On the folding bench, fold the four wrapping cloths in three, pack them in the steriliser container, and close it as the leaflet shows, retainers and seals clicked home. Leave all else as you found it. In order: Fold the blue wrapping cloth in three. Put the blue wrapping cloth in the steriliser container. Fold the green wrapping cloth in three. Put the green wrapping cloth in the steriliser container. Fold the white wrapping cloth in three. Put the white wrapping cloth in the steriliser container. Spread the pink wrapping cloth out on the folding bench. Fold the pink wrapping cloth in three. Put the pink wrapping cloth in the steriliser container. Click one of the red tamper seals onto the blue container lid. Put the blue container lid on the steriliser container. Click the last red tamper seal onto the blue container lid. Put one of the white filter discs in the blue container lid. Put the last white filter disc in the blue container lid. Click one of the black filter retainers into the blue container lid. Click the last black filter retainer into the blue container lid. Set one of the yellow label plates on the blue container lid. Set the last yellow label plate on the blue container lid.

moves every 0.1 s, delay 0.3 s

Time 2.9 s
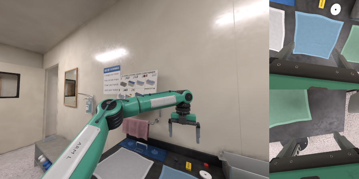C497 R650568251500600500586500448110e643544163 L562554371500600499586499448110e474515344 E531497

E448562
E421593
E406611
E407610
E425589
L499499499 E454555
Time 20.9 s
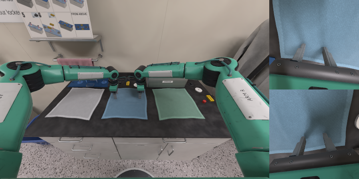C541 R509630382500600500499500600050e585546334 L461630383500600500501500400050e394546326 E500541

hold
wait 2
R500500500 L500501499
R500502499 L500502499
R500503499 L500502499
R501502499 L500502499
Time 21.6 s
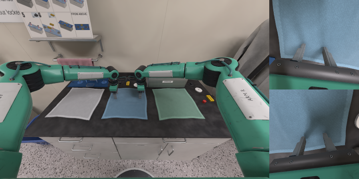C541 R509630383500600500499500600050e585546334 L461630383500600500501500400050e394546326 E500541

R501502499 L501502499
R501502499 L501503499
R500503499 L500503499
R500503499 L500503499
R500503499
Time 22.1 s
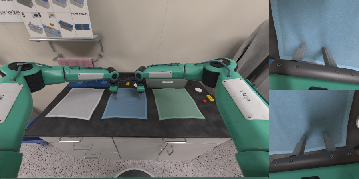C541 R510631383500600500499500600050e585547334 L461631383500600500501500400050e394547326 E500541

R500502499 L500502499
R500502499
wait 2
R500502499500500500495 L500503499500500500494
hold
L500502499
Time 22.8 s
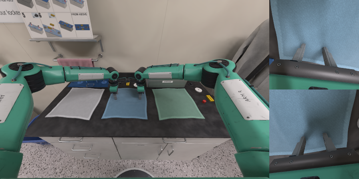C541 R509633383500600500499500600050e585548335 L461631383500600500501500400050e394547326 E500541

hold
hold
hold
L500503499
hold
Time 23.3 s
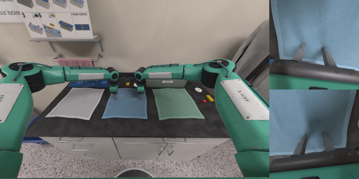C541 R509633383500600500499500600045e584548335 L461631383500600500501500400044e394547326 E500541

R501503500500500500494 L500502499500500500495
hold
R500502499 L500503499
hold
R501502499501500500495 L500503499500500500495
hold
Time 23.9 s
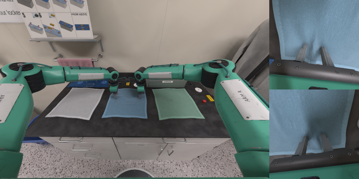C541 R509633383500600500499500600039e584548335 L461631383501600500501500400039e394548326 E500541

L500502499
R501503500
R501503500500500500495 L500503499500500501495
hold
R501502499 L500502499500500500500
hold
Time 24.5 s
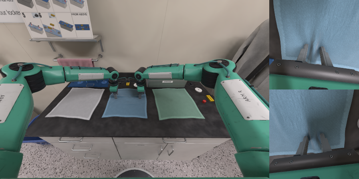C541 R509633383500600500499500600029e585548335 L461631383501600500501500400030e394548326 E500541

R501503499500500500495 L500503499500500500495
hold
R501502500
hold
R501503499500500500495 L500503499500500500494
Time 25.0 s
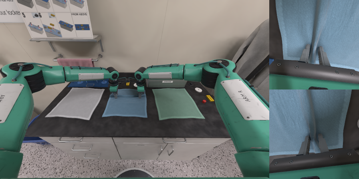C541 R509633383500600500499500600024e585548335 L461631383500600500501500400025e394548326 E500541

hold
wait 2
R501502499500500500495 L500502499500500500495
hold
L500503499
hold
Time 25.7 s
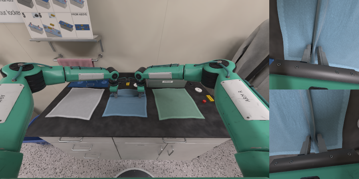C541 R509633383499600500499500600015e585548335 L461631383500600500501500400015e394548326 E500541

R501503500500500500495 L500503499500500500495
hold
L500502499
hold
R501502499500500499497 L500503499500500500497
hold
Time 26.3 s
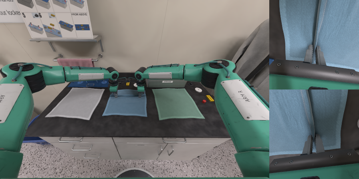C541 R509633383499600500499500600010e585548335 L461631384501600500501500400010e394548326 E500541

hold
hold
R500503499
hold
L500502498
R501502499
L500503499
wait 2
R501503499
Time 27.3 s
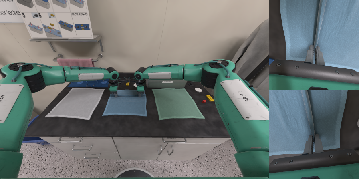C541 R509633383500600500499500600006e584548335 L461631383501600500501500400005e394548326 E500541

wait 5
L500502498
R500502499
L500503499
hold
hold
R501503499
hold
hold
hold
hold
R501502499
hold
hold
hold
R500503499
L500502498
hold
L500503499
R501502499
hold
hold
hold
hold
R501503499
hold
hold
hold
hold
R501502499
hold
hold
R501503499 L500502498
hold
hold
R501502499 L500503499
hold
hold
hold
R501503499
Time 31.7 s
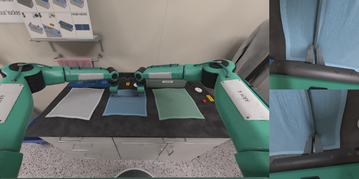C541 R509633383500600500499500600006e585548335 L461631383501600500501500400005e394548326 E500541

hold
hold
L500502499
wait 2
R500498497 L500498497500500501500
R500493495 L500493495
R501489494 L501489494
R501486493 L501486493
R500485490502501500495 L501485490502500500500
R500484488503501500500 L501485488503500500500
R500484487503500500500 L500484487504500500500
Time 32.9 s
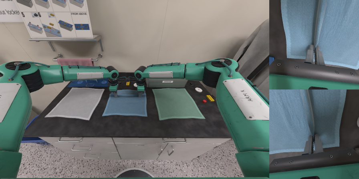C541 R509629380500600500499500600006e586546334 L461627381500600500501500400005e393545325 E500541

R500485486503500500500e506487496 L500484486504499500500
R500486486505500500500 L501486485504500500500
R500488485506500500500 L500488485505500500500e492489493
R501489485506500500500 L500489485505500500500
R500489485506500500500 L501489485506500500500
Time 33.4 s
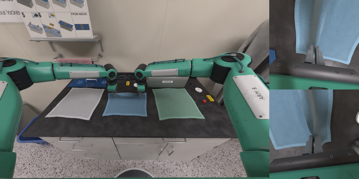C541 R509621374500600507499493600004e590538332 L462620374500600507501507400005e387540321 E500541

R500492484506500500500 L501492485506500500500
R500495484506500500500 L500494485506500500500
R501496485507500501500 L500496485507500500500
R500497485507500501500 L501497484507500500500
R500500485507500500500e500493498 L501499484507500500500
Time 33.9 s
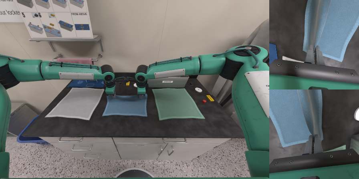C541 R509617366500598518499482598004e594533329 L462615367500598518501518402005e382536317 E500541

R500503485507500499500e498493499 L500503485507500500500
R500505485507500500500 L500505485507500500500
R500505485508500500500 L501506485507500500500e497499498
R501507485509500500500 L501508484508500500500
R500510484509500500500 L501509484509500500500
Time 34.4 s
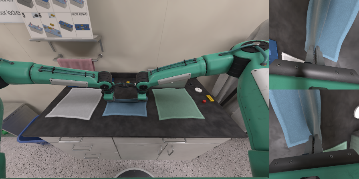C541 R509618359500595531499469595004e595529328 L462616359499595531501531405005e379535314 E500541

R500511484509500500500 L500511485509500500500
R500511485509500500500 L500511485509500500500
R500512486509500500500 L500511485509500500500
R500512486509500500500 L501512486508500500500
R501512486509500500500 L501512486508500500500
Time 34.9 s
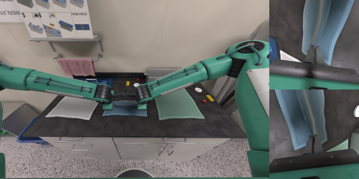C541 R510623351500589546500454589004e593531329 L462622351499589546501546411005e378538314 E500541

R501511487508500500500e489509506 L501511487507500500500
R501507492 L501506492505500500500
R500502496
hold
L500499499
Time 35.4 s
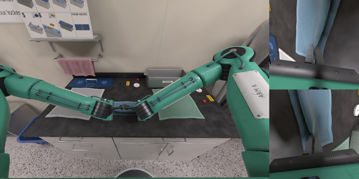C541 R510629345499582557500443582004e588536332 L462628345499582557501557418005e379544316 E500541

hold
R500499500501500500500
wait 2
R501499499
hold
R501499499500500500510
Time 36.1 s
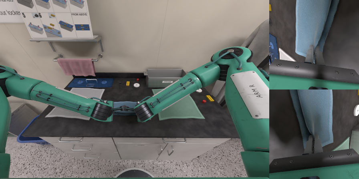C541 R510629345500582557500443582004e587536332 L462628345499582557501557418005e378545316 E500541

R500499499500500500505 L501499499500500500504
R500498499500500500508 L501498498500501500511
R501498498
R501497498501500500511 L500498498500500500509
R501497498 L500497498
R500497498500500500505 L501497498500501500505
R500495496498500500500 L501495496499501501500
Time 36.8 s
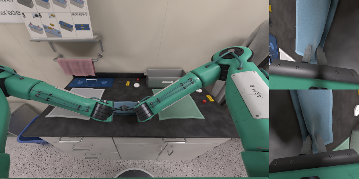C541 R510629345500582557500443582025e588535332 L462627345500582557501557418025e378544316 E500541

R501492492496500500505 L500491492496500501505
R501489490495500500500 L501489489495500500500
R500488489494500500507 L501488489494500500507e499487496
R500489493492500500500 L499490494492500500500
R501491501489500500507 L497491502489500500507
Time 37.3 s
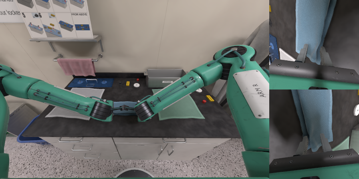C541 R510626342500584554500446584035e589533331 L462625343499584554500554416035e378541315 E500541

R502492507487500500500 L496492507487500500500
R502492508486500500507 L497492507486500500507
R502491507486500500500e509495495 L497491507486500500500
R501491506487500500507 L497491507486500501507
R501491506487500500500 L497491506486499501500
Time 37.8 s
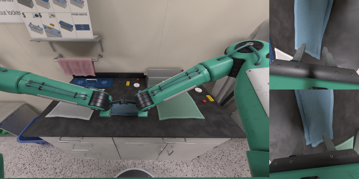C541 R510621342500593537499463593056e595529328 L461620343500593537500537407056e375535312 E500541

R502491507486500500507 L497491506487499500507
R502491507486500501500 L497491507487500500500
R501491506487500501500 L496491506486500500500
R501493504490500500500 L498493504490500500500e505499504
L499496501496500500500
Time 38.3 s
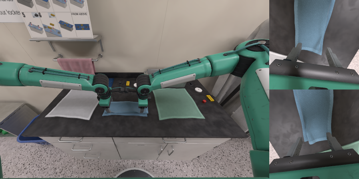C541 R511616346500599512499488599070e598530327 L459615347500599512501512401070e376533311 E500541

R500498499
hold
R500499499500500500490 L501499499500500500490
R500504498502500500500 L502504498501500500500
R498511495504500500490 L504511496504500500481
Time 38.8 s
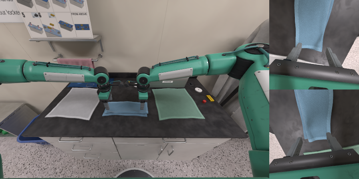C541 R511614348500600500499500600070e598531328 L458613348500600500500500400070e377533312 E500541

R497516493506500500500 L505516495506500500500
R496517493506500500490e494501503 L506516494507500500490
R496517493506500500500e494501503 L506517494507500500500
R496516493507500500500 L506517494506500500500
R498514494505500500500 L504514495504500500500e505504505
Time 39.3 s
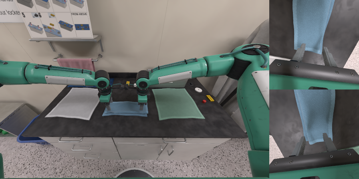C541 R510619346500600506499494600041e596532329 L460618347500600506501506400041e377535313 E500541

R499511497 L502511497
R501510499 L501509499
R501510499 L501509499
R500506499 L500506499
R500502499 L500502499
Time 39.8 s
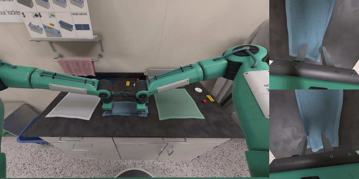C541 R508627344500599514499486599040e593535330 L461626345500599513501513401040e379537315 E500541

hold
hold
hold
R501500500 L500501499
R501501500 L500502499
R500502499 L500502500
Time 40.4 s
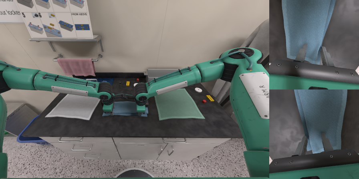C541 R508630344500599514499486599040e593536331 L461629345500599513501513401040e379539316 E500541

R500502499 L501502500
R500502499 L501502499
R501502500 L500502499
R501502500 L500502499
hold
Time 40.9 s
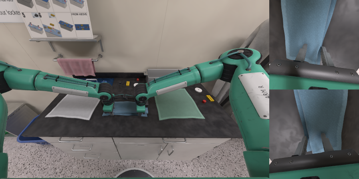C541 R508631344500599514499486599040e593537331 L462630345500599513500513401040e379539316 E500541

R500501499
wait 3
L500501500
R501502499 L500501500501499500500
L500501499
L500502499500500500500
hold
